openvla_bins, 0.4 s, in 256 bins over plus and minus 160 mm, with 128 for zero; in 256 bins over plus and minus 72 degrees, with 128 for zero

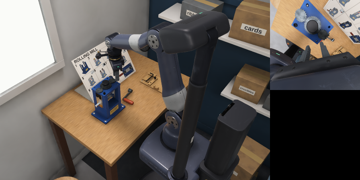R -103 -75 1395, 0 73 68, -30 -65 70, 35. Base. Camera 1171, 0 -73 -68

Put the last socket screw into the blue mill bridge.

154 122 163 127 106 108 82 128 128 128
